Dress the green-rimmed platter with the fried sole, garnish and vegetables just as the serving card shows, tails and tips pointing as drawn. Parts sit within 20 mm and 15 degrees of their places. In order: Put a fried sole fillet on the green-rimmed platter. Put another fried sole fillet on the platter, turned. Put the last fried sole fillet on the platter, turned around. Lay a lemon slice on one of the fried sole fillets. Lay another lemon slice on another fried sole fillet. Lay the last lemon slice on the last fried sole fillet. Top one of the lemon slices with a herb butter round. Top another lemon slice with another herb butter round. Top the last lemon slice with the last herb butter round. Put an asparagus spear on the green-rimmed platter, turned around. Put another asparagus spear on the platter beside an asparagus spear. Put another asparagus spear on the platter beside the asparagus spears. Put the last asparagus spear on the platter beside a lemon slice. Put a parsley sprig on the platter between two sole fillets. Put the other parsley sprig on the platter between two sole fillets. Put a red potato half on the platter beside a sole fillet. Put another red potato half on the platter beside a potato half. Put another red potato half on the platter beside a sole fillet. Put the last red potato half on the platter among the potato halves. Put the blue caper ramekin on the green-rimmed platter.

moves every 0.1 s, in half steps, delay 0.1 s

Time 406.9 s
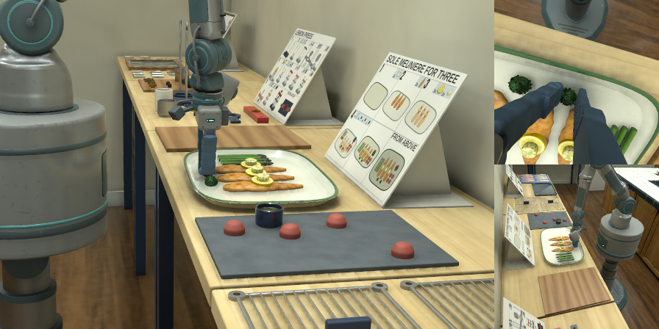C514 R481601644499599510483490598023e461444633

R498502500500500500512
R498500500
hold
hold
hold
hold
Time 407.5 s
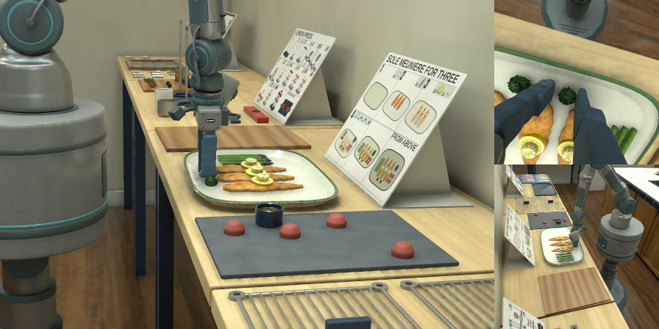C514 R481602644498599510483490598035e462445633

hold
R498498500
R498484498
R500464496
R501444476
R506432444
R513440410
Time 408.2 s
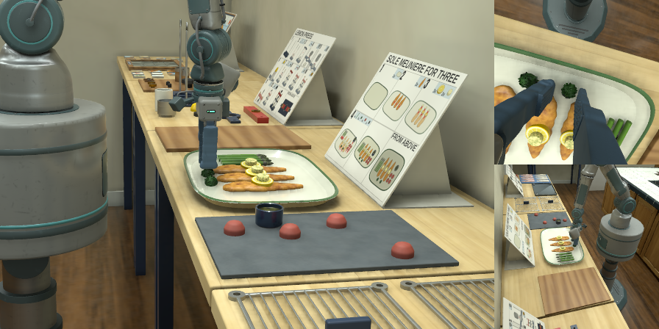C514 R481593641499600510483490598035e452436627

R518460385
R521480373
R522492369
R521500369
R521500369496500500500
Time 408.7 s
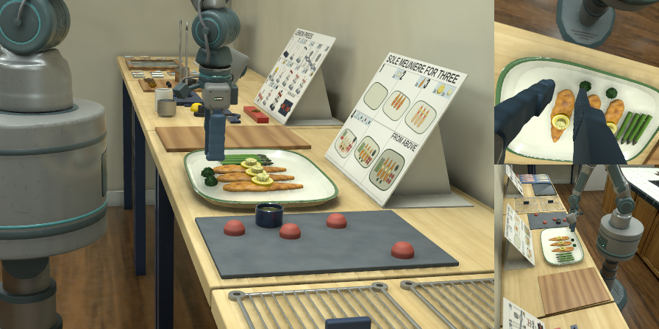C514 R488585605499599511483489598035e449435606

R521500369
R521500369
R522502371
R520504373
R519510383496500500500
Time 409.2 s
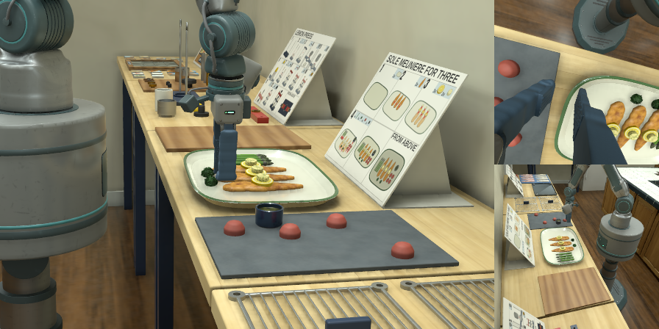C514 R493586573499599510483489598035e451440587

R518518399
R513528425
R506536454
R503532478
R500516494
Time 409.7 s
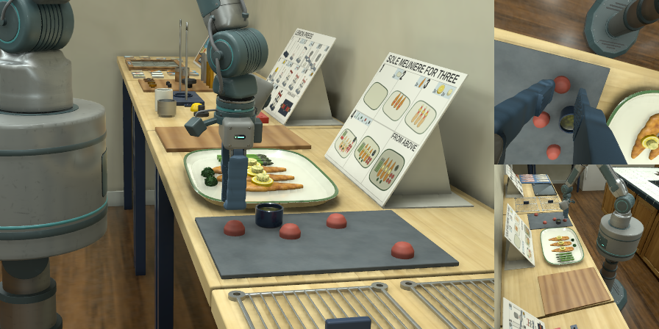C514 R497593552498600509483490598035e455449576

hold
hold
hold
R500500500500500500510
R500502500
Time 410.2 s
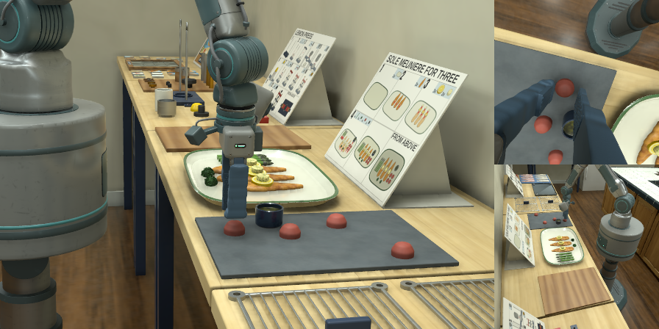C514 R497594552498600509483491598035e456449575

R498504502
R498506502
R498516502
R498526502
R498530502
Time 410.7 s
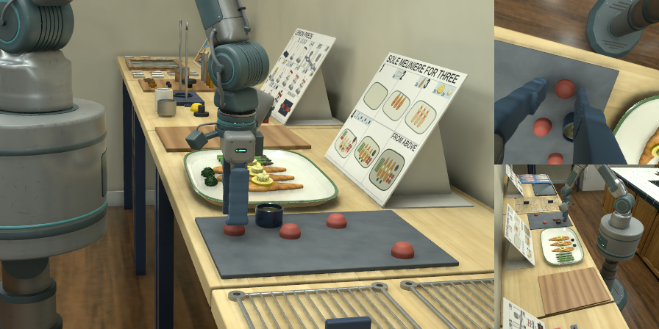C514 R497597552498600509483491598045e458452574

R498524500
R498512500
hold
hold
R498498502500500498484
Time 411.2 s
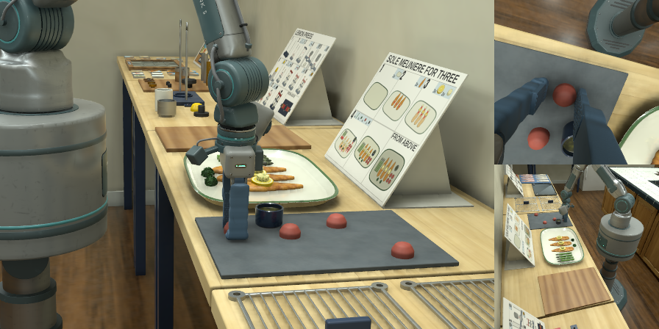C514 R497602552498600509483491598045e460455573

hold
hold
hold
hold
hold
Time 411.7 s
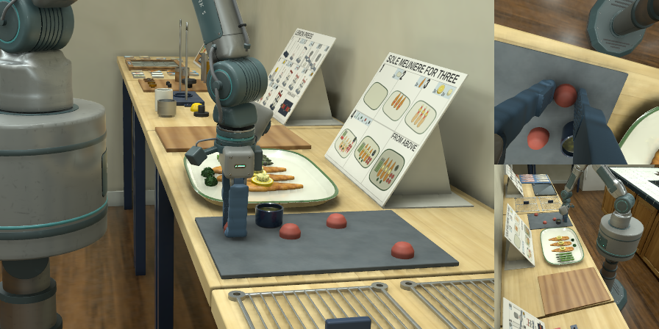C514 R497602552499600509483491598034e459455573

R498496500500500500493
hold
hold
hold
R496474506498498500500
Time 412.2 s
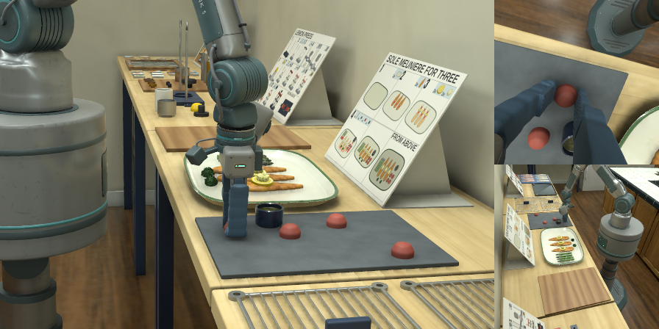C514 R497602552499600509483491598033e459455573

R496452516498492500500
R494440546500474500500
R492444580500456500500
R490460608500442500500
R490478620502434502500
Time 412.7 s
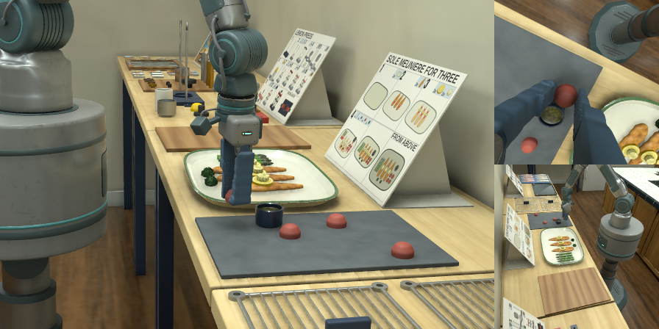C514 R496590567497600507455493589033e455443586

R490492625501430503500
R489502624502430501500
R491514616502436501500
R490526603503444500500
R494540576503458500500
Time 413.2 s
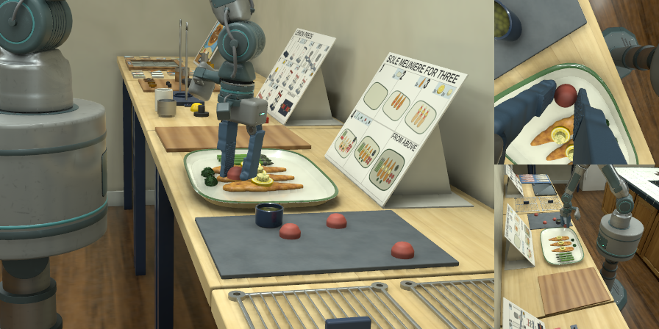C514 R494592599492600503412492546033e459441605

R494548549503474500500
R498546523502488499500
R497534507502496499500
R497516499
hold
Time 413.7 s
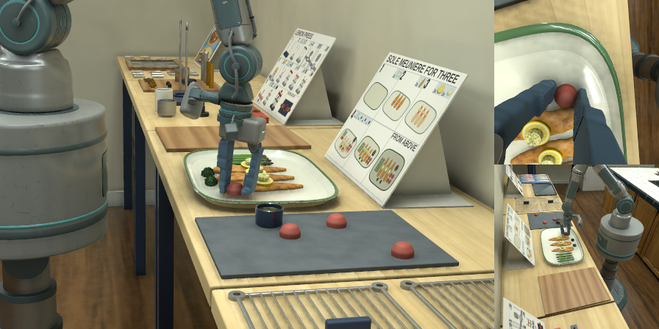C514 R494602605492600504407491535033e467448607

hold
hold
R497498502500500500511
hold
R498496501
hold
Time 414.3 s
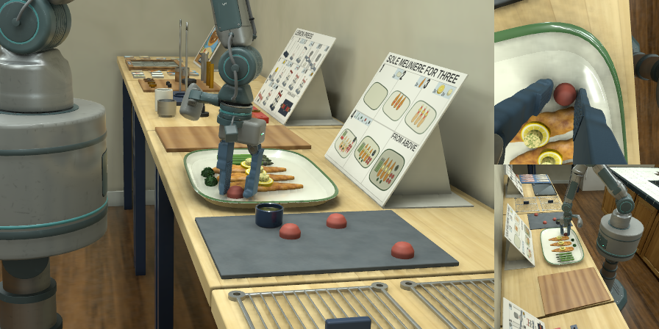C514 R494602605492600504407491535044e467448607

hold
hold
R498484501
R500464500
R512444486
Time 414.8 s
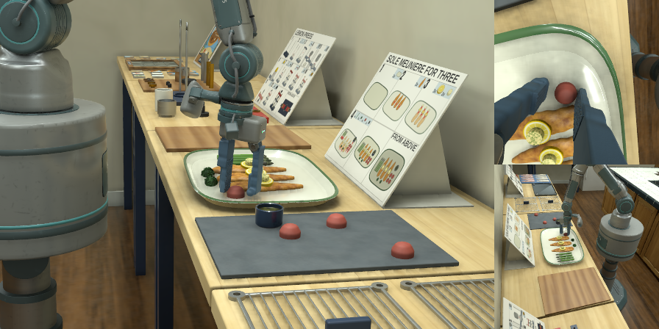C514 R494599605492600504407491535044e464446608

R534432464
R558438441
R577458425
R586478414
R589492412
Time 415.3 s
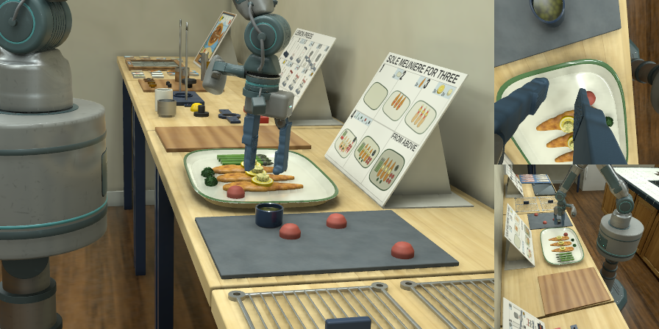C514 R513586586491600504407490535044e461445600

R588498414
R586502414
R578510421
R566520433
R550528452
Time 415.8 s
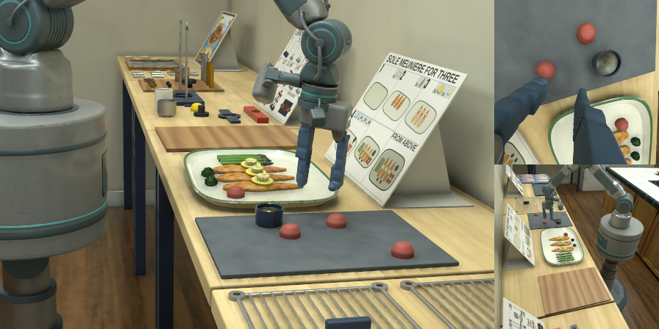C514 R533588566491599504407490535044e472460588

R529534470
R513530487
hold
hold
hold
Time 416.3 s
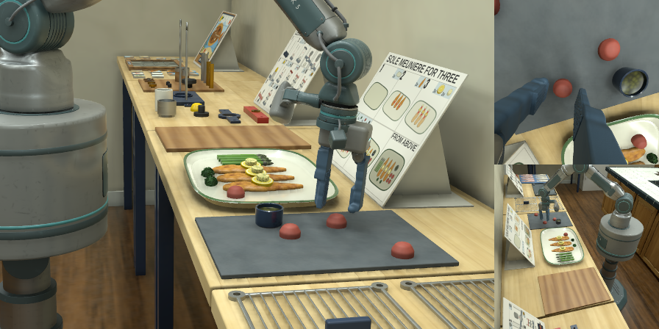C514 R537594562492600504407491535044e476466586

hold
R501502502
R504508502
R504520502
R501530502
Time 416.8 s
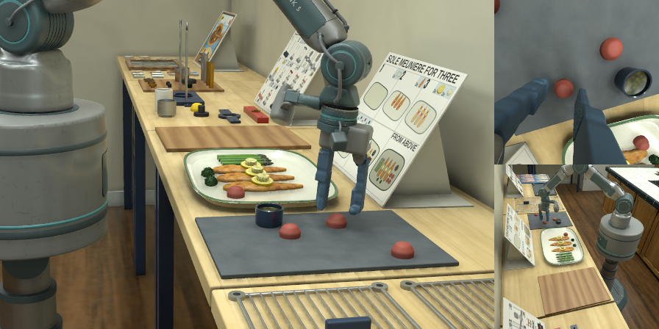C514 R538597562492600504407491535044e477469586

R498530501
R497524502
R497512502
hold
hold
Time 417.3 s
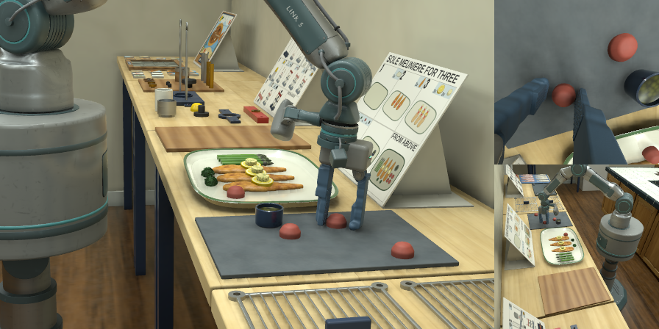C514 R538602562492600503407491535044e479472585

R497498502500500500485
hold
hold
hold
hold
R498496501499500498492
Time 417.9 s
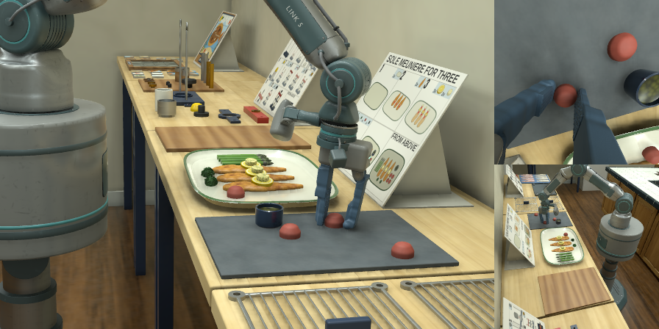C514 R538602562492600503407491535034e479472585

hold
hold
R494474506500498500504
R485452513500496500500
R461446541500492500500
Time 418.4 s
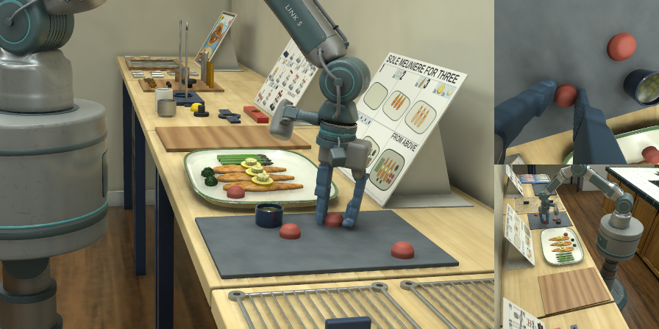C514 R537597563492600503406492533033e477467586

R434458571500486500500
R418474589498480501500
R412488595501478502500
R414502591502480504500
R421512582501482504500
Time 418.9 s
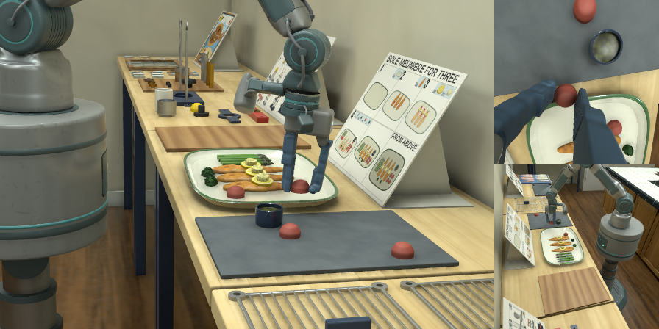C514 R517592585492600501402492517033e467451599

R439526565501486502500
R457538545503490501500
R475540523
R490532509
R497516503
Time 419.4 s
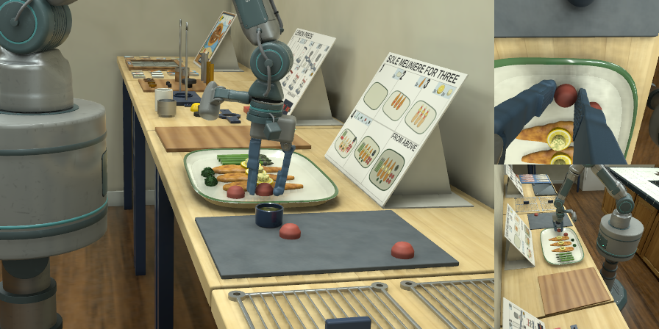C514 R507601596491600501401491509033e470452603

R499504502499500498500
hold
R498496501
R498496501500500500510
R498496501500500500507
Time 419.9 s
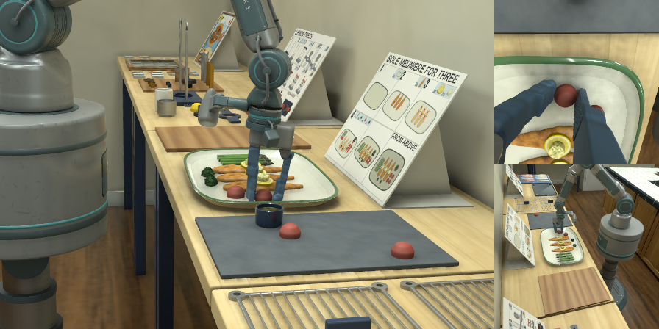C514 R507602596492600501401491509033e470453603

hold
hold
hold
R498496501
R498492501
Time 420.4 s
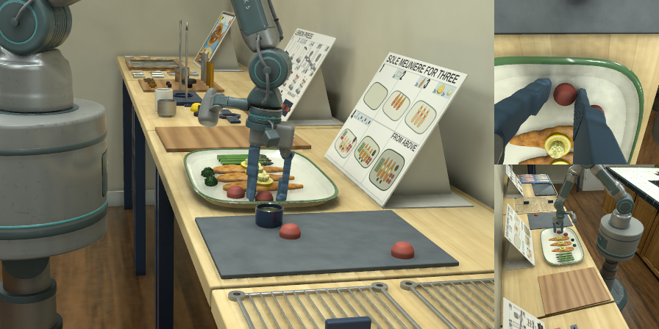C514 R507602596491600501401491509040e470453603

R498474499
R499454488
R505444457
R512444422
R518460394
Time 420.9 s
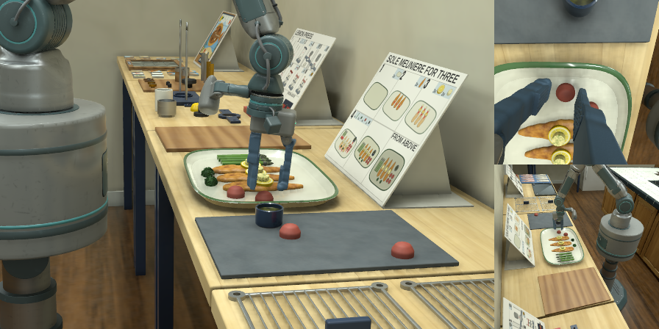C514 R508593589492600501401492509040e464447599

R520478381
R519494377
R519500381
R516506394
R514512411
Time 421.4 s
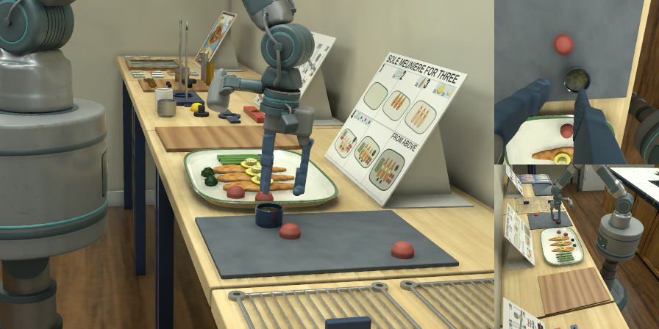C514 R514589557491600502401491509040e464453582

R509520437
R504524462
R501516483
hold
hold
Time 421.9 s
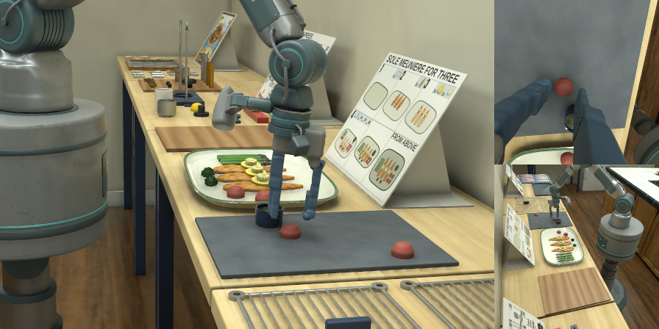C514 R516594545491600501401491509040e466459576

R497498503
hold
hold
R499516502500500500504
R499532502
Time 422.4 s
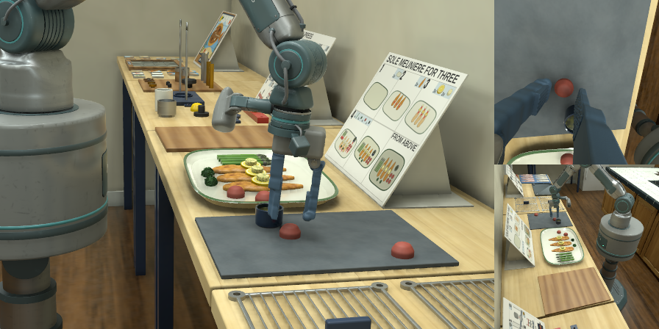C514 R516597545491600501401491509044e467460576

R499536502
R499528502
R498514501
R498502501
hold
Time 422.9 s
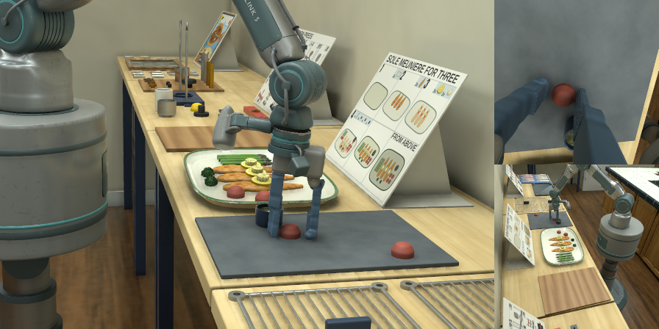C514 R516602545491600501401491509044e469464575

hold
R498498501500500500485
hold
hold
hold
R499496502499500498492
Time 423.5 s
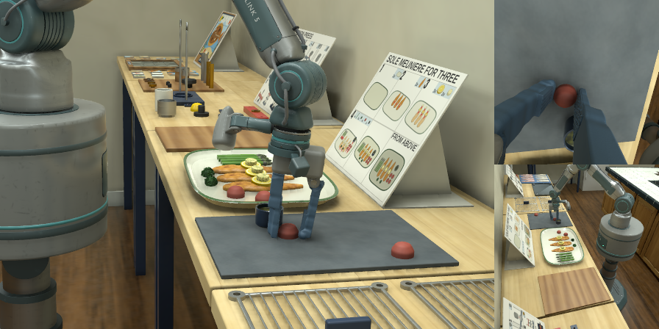C514 R516602545491600501401491509034e469464575

hold
hold
R496498501500500500504
hold
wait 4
R498472501
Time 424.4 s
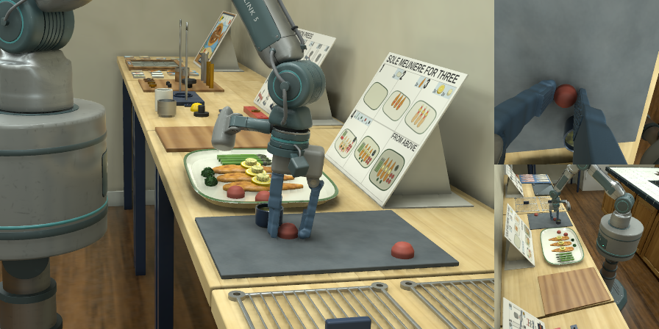C514 R516602545492600501401492509033e469464575

R497444505
R493422527500496500500
R487418555501492502500
R483440591499488502500
R478470618500486500500
